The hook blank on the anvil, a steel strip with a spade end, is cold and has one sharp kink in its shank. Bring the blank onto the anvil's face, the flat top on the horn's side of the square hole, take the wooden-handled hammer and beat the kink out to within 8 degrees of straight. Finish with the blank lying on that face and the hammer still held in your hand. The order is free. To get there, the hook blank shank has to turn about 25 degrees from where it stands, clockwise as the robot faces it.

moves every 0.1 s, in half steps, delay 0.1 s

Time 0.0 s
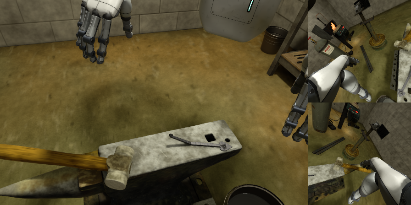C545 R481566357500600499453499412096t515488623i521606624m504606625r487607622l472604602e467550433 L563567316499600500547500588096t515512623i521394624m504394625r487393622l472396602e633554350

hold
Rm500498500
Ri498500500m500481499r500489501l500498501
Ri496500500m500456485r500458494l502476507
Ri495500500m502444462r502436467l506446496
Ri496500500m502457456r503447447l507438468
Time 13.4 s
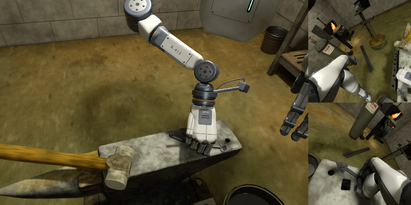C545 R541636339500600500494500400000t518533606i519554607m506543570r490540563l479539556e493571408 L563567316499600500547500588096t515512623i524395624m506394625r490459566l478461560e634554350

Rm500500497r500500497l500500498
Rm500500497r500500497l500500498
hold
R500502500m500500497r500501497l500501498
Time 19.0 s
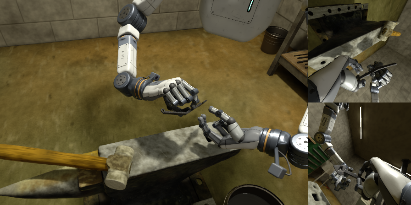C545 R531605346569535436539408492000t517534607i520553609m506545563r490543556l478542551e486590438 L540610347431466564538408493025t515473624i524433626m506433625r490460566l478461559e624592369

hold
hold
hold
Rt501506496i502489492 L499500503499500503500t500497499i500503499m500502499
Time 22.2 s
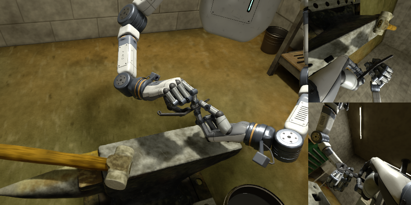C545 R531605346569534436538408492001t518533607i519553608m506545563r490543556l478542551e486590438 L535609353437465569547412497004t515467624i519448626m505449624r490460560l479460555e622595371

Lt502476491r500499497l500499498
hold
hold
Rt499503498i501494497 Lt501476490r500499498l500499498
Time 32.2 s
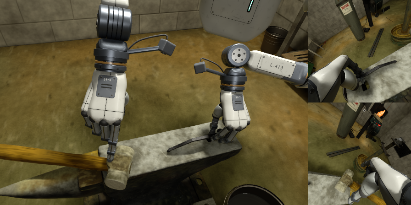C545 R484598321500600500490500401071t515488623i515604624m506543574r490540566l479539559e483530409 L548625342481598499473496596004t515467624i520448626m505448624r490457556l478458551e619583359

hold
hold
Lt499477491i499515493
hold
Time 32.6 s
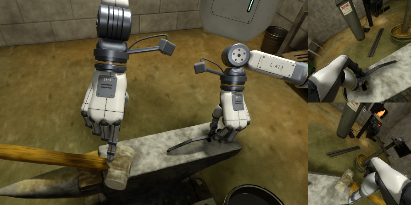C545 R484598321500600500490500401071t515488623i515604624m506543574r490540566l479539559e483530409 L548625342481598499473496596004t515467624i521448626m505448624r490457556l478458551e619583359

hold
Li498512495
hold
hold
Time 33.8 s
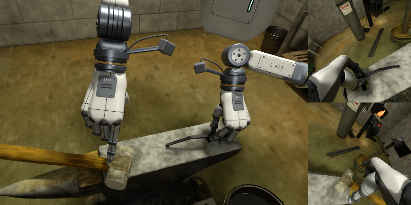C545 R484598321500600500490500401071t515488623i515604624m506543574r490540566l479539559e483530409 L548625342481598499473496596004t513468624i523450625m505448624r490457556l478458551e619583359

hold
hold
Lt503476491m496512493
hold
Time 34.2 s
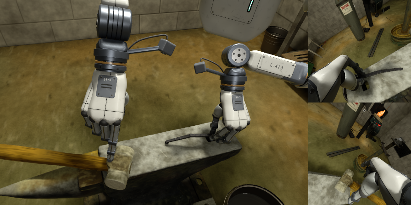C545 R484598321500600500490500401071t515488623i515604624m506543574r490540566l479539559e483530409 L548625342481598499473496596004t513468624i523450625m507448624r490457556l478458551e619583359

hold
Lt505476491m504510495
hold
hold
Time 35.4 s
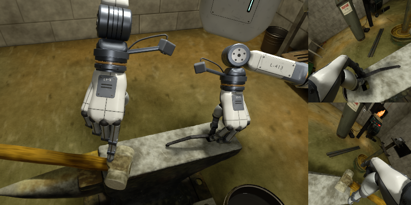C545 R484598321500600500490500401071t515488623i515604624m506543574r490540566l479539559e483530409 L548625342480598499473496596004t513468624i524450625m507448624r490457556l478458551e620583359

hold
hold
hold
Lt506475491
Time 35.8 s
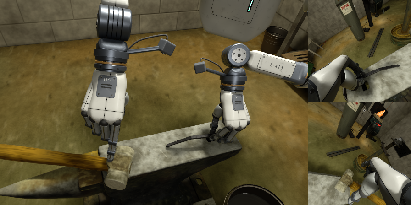C545 R484598321500600500490500401071t515488623i515604624m506543574r490540566l479539559e483530409 L548625342480598499473496596004t513468624i524450625m506448624r490457556l478458551e620583359

hold
hold
hold
hold
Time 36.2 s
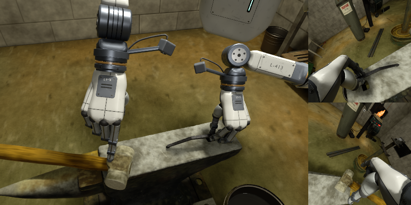C545 R484598321500600500490500401071t515488623i515604624m506543574r490540566l479539559e483530409 L548625342480598499473496596004t514468624i524449625m506448624r490457556l478458551e620583359

hold
hold
hold
hold
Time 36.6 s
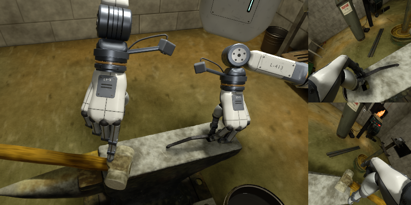C545 R484598321500600500490500401071t515488623i515604624m506543574r490540566l479539559e483530409 L548625342480598499473496596004t514468624i524449625m506448624r490457556l478458551e620583359

hold
hold
hold
hold
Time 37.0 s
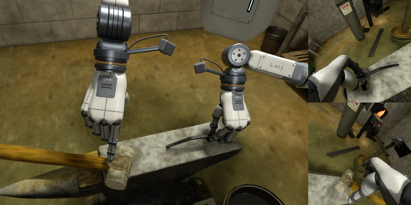C545 R484598321500600500490500401071t515488623i515604624m506543574r490540566l479539559e483530409 L548625342480598499473496596004t514468624i524449625m506448624r490457556l478458551e620583359

hold
L496500506t506477492
L491500510t506479493i497510496m499511494
L489504512t506481494m499510495
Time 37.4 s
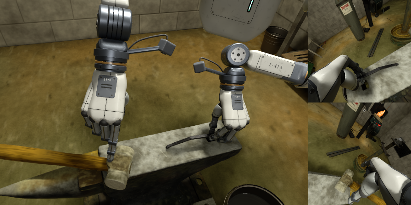C545 R484598321500600500490500401071t515488623i515604624m506543574r490540566l479539559e483530409 L547625343480598499473496596004t515468624i524449626m506449624r490457556l478458551e618583360

L491510511t505481494i498509497m500508496
L494514508t504482494m501507496
L497514505t503483494e496500499
L499514503t502484495
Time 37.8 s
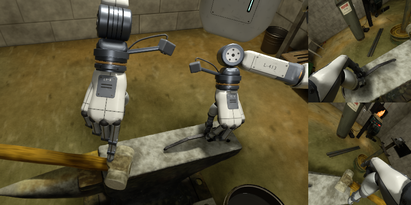C545 R484598321500600500490500401071t515488623i515604624m506543574r490540566l479539559e483530409 L546628345480598499473496596004t516468624i525448626m506449624r490457556l478458551e617584360

L500512500
L500510500
L500506500i497509496
hold
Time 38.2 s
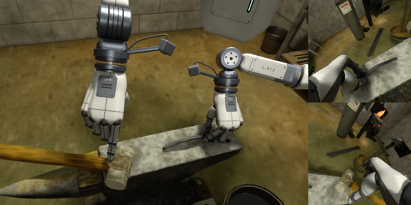C545 R484598321500600500490500400071t515488623i515604624m506543574r490540566l479539559e483530409 L546630345480598499473496596005t516469624i524449626m507449624r490457556l478458551e617585361

Li497508497
hold
hold
hold
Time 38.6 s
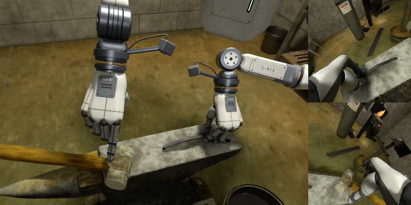C545 R484598321500600500490500401071t515488623i515604624m506543574r490540566l479539559e483530409 L546630345480598499473496596005t516468624i524448626m507449624r490457556l478458551e617585361

hold
hold
hold
hold
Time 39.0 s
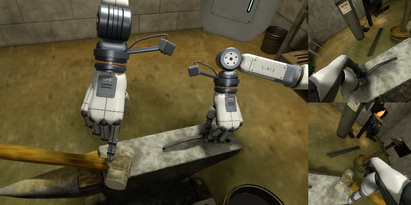C545 R484598321500600500490500401071t515488623i515604624m506543574r490540566l479539559e483530409 L546630345480598499473496596005t516468624i524448626m507449624r490457556l478458551e617585361

hold
hold
hold
Lt501484495m499506497
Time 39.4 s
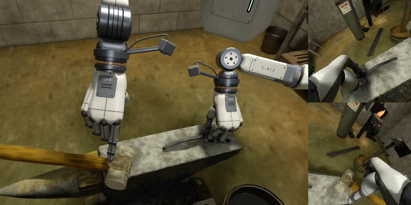C545 R484598321500600500490500401071t515488623i515604624m506543574r490540566l479539559e483530409 L546630345480598499473496596005t516468624i524448626m507449624r490457556l478458551e617585361

hold
hold
hold
hold
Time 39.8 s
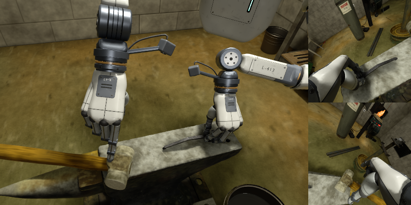C545 R484598321500600500490500401071t515488623i515604624m506543574r490540566l479539559e483530409 L546630345480598499473496596005t515468624i524448626m506449624r490457556l478458551e617585361

hold
hold
hold
hold
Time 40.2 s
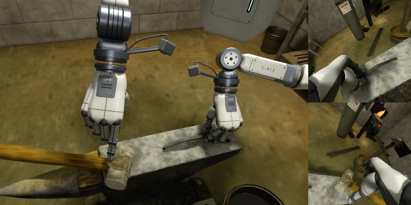C545 R484598321500600500490500401071t515488623i515604624m506543574r490540566l479539559e483530409 L546630345480598499473496596005t515468624i524448626m506449624r490457556l478458551e617585361

hold
hold
hold
hold
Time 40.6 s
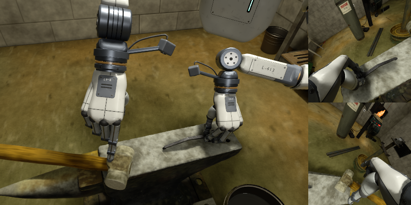C545 R484598321500600500490500401071t515488623i515604624m506543574r490540566l479539559e483530409 L546630345480598499473496596005t515468624i524448626m506449624r490457556l478458551e617585361

hold
hold
hold
hold
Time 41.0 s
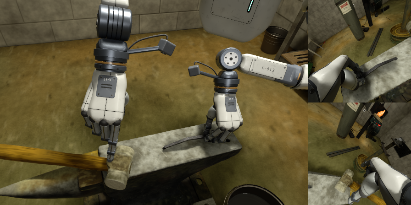C545 R484598321500600500490500401071t515488623i515604624m506543574r490540566l479539559e483530409 L546630345480598499473496596005t515468624i524448626m506449624r490457556l478458551e617585361

Lt500485495
hold
hold
hold
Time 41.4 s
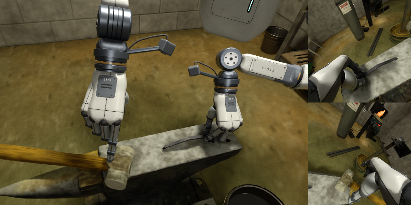C545 R484598321500600500490500401071t515488623i515604624m506543574r490540566l479539559e483530409 L546630345480598499473496596005t515468624i524448626m506449624r490457556l478458551e617585361

hold
hold
hold
hold
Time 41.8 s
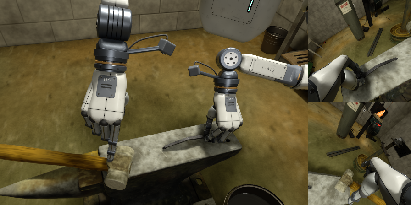C545 R484598321500600500490500401071t515488623i515604624m506543574r490540566l479539559e483530409 L546630345480598499473496596005t515468624i524448626m506449624r490457556l478458551e617585361

hold
hold
hold
L500502500
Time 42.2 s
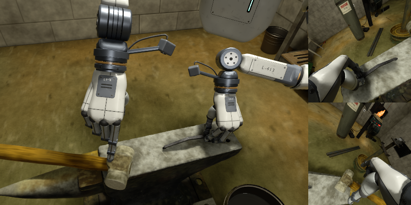C545 R484598321500600500490500401071t515488623i515604624m506543574r490540566l479539559e483530409 L546630345480598499473496596005t515468624i524448626m506449624r490457556l478458551e617585361

L500504500
L500504500
L500502500
L500502500
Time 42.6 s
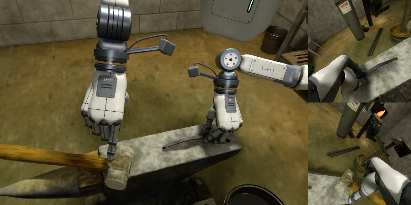C545 R484598321500600500490500401071t515488623i515604624m506543574r490540566l479539559e483530409 L546630345480598499473496596005t515468624i524449626m506449624r490457556l478458551e617585361

L500502500
L500502500
L500502500
L500504500
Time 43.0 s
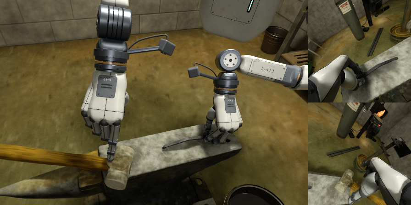C545 R484598321500600500490500401071t515488623i515604624m506543574r490540566l479539559e483530409 L546631345480598499473496596005t515468624i524449626m506449624r490457556l478458551e617585361

hold
hold
hold
hold
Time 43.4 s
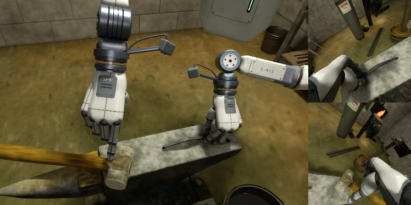C545 R484598321500600500490500401071t515488623i515604624m506543574r490540566l479539559e483530409 L546631345480598499473496596005t515468624i524449626m506449624r490457556l478458551e617585361

hold
hold
hold
Rt500498499i501505498m500501503
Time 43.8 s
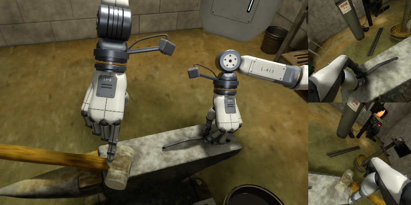C545 R484598321500600500490500401071t515488623i515604624m506543574r490540566l479539559e483530409 L546631345480598499473496596005t515468624i524449626m506449624r490457556l478458551e617585361

Rt500491496i502513494m499509520r499500508l501499504
Rt500483491i504519489m497538539r497517536l500504524
Rt499481487i505524484m498569535r494556548l495532544
Rt499485487i504515488m499579513r498581532l490572531
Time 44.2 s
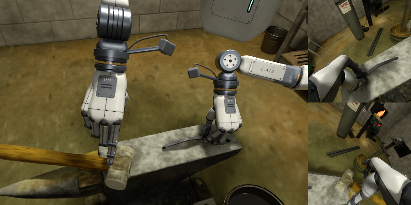C545 R484598321500600500490500401096t515472615i519620616m504575612r488554601l479542584e483530409 L546631345480598499473496596005t515468624i524449626m506449624r490457556l478458551e617585361

Rt498492492i502509491m500555496r498576504l489580503
Rt501496495r502543489l495555484
Rt501498498r501517492l500523483
Rt501502502i500497503m500497503r501499502l503501499
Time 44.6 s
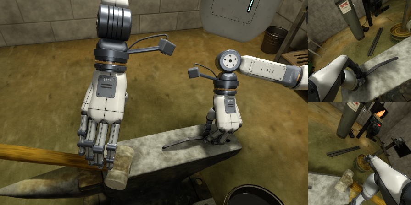C545 R484598321500600500490500400096t515464606i521629607m504630609r487629606l468621588e483530409 L546631345480598499473496596005t515468624i524449626m506449624r490457556l478458551e617585361

R501506497t500510509i500490509m500490509
R501514496t500508507i500498501m500499500l501498502
R502524493t500501501i500498502m500498502l501500500
R504532492t500501501i500496503m500496503r500495504l501498502
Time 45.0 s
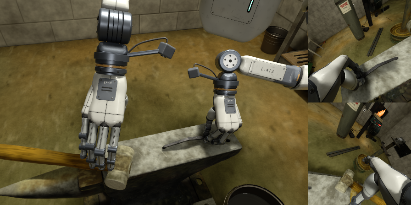C545 R485600320500600500490500401096t515471613i521625611m504626612r487625610l471620590e484532408 L546631345480598499473496596005t515468624i524449626m506449624r490457556l478458551e617585361

R504540492i500496503m500496504
R501548491t500503502i500495504m500495504
R503550491t500503501m500498501l500499501
R504550492t500509504i500494503m500496501
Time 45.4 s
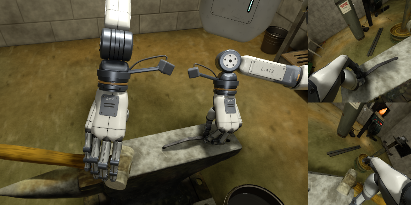C545 R485610318500600500490500400096t515473614i521620616m504620617r487620613l472617592e486539405 L546631345480598499473496596005t515468624i524449626m506449624r490457556l478458551e617585361

R503552495t500499499i500499500m500499500
R501552496t500499500
R501550496
R501548497m500501500
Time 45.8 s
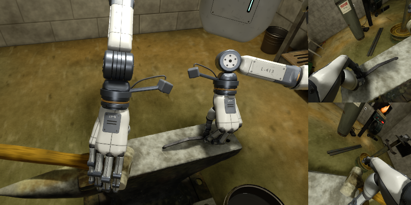C545 R486621317500600500490500401096t515474615i521618616m504619617r487620613l472617592e489548403 L546631345480598499473496596005t515468624i524449626m506449624r490457556l478458551e617585361

R499538498
R500528500
R500516500
hold
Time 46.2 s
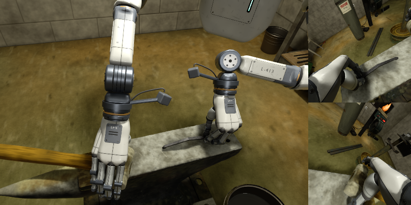C545 R486628317500600500490500401096t515474615i521619616m504620617r487620613l472617592e491553402 L546631345480598499473496596005t515468624i524449626m506449624r490457556l478458551e617585361

R500500500
hold
Rt500502501i500498502m500497503r500497502l500498502
Rt500505503i500497503m500495504r500495503l500496503
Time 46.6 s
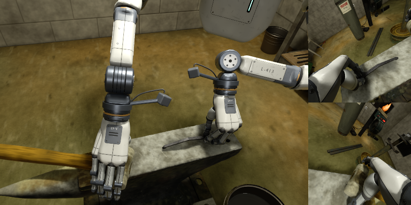C545 R486628317500600500490500401096t515474615i521618616m504619618r487620614l472616593e491553402 L546631345480598499473496596005t515468624i524449626m506449624r490457556l478458551e617585361

Ri500496503m500495504r500495503l500496503
Rt500504502i500495503m500494503r500496503l500496504
Ri500494503m500494503r500496503l500494505
Rt500502501i500495503m500494503r500496503l500494505
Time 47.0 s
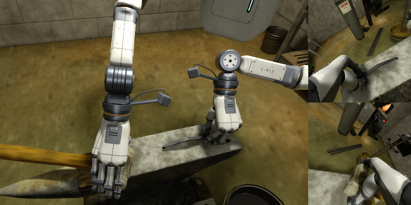C545 R486628317500600500490500401096t515480618i521613620m504612622r488614618l472611597e491553402 L546631345480598499473496596005t515468624i524449626m506449624r490457556l478458551e617585361

Rt500502502i500496503m500495503r500495503
Rt500503502i500496503m500495502r500495503l500494504
Rt500504502i500494503m500495501r500495502l500494503
Rt500502500i500493502m500495500r500495501
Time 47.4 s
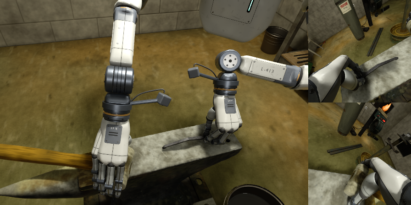C545 R486628317500600500490500401096t515482620i521608623m504606625r488608621l472603603e491553402 L546631345480598499473496596005t515468624i524449626m506449624r490457556l478458551e617585361

Ri500498501m500495500r500495500
Rm500495500r500494500l500502499
Rt500499500i500502499m500494500r500494500
Rm500495500r500494500
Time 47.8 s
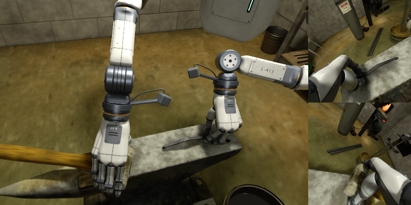C545 R486628317500600500490500401096t515482620i521608623m504599625r488601621l472603603e491553402 L546631345480598499473496596005t515468624i524449626m506449624r490457556l478458551e617585361

Rm500495500r500494500l500504498
Rm500495500r500494500
Rm500495500r500494500
Rt501506502i500497501m500499500r500500501l501499501
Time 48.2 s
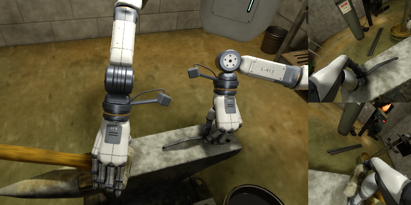C545 R486628317500600500490500401096t514480619i521606624m504595625r488594621l471607601e491553402 L546631345480598499473496596005t515468624i524449626m506449624r490457556l478458551e617585361

Rt501522505i500489503m500495500r500502500l501497502
Rt501538506i500481505m500491500
Rt501543504i499476505m500487500r500495500
Rt500539503m500486499l500498501
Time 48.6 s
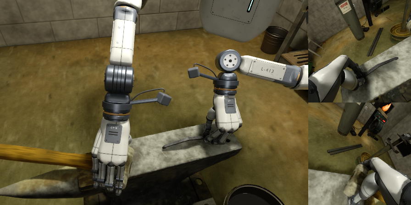C545 R486627317500600500490500401096t515488622i521604625m504595625r488595621l472604602e491553403 L546631345480598499473496596005t515468624i524449626m506449624r490457556l478458551e617585361

Ri499476504m500485499r500496501
Rr500499500
Rr500497500l500502499
Rm501483499r500493501
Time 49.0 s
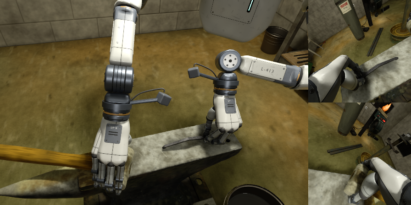C545 R486627317500600500490500400095t515490623i521604625m504597625r487596621l472603603e491553402 L546631345480598499473496596005t515468624i524449626m506449624r490457556l478458551e617585361

hold
Rt499534502m501481499l500499501
hold
Rt498534501i499474505r501493501
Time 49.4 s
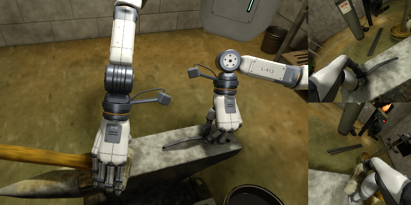C545 R486627317500600500490500400096t516490623i521606624m504598625r487597622l472603603e491553403 L546631345480598499473496596005t515468624i524449626m506449624r490457556l478458551e617585361

R501506502500504500500
R501506504500510500500
R502506506500516500500e495494504
R503506509500520500500t498532501r501493501
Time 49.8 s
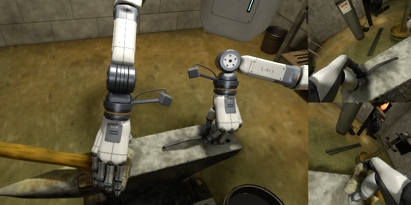C545 R486627317499600500484499401096t515493623i522608623m504600625r488599622l472603603e490551403 L546631345480598499473496596005t515468624i524449626m506449624r490457556l478458551e617585361

R504506513502526499500e495490504
R505506515502528499500e494494506
R506506517500530500500e495492504
R506506517502532499500e499494503
